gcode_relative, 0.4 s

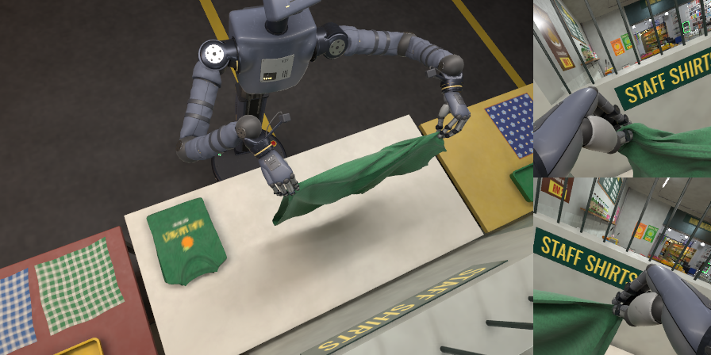R 606 -102 659, 43 39 -81, 86 9 50, 0, tips 15 41 125, 22 51 126, 4 50 124, -12 46 122, -28 49 109. L 543 445 659, 50 -29 -81, -86 -10 -50, 0, tips 15 -36 125, 22 -50 126, 2 -49 126, -13 -47 122, -27 -49 109. Base. Camera 865 -364 1584, -31 19 -93, 27 96 11

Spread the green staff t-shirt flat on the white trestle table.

T1 G91 G1 X-0.1 Y-0.1 Z3.1
T2 G91 G1 X0.7 Y0.1 Z2.9
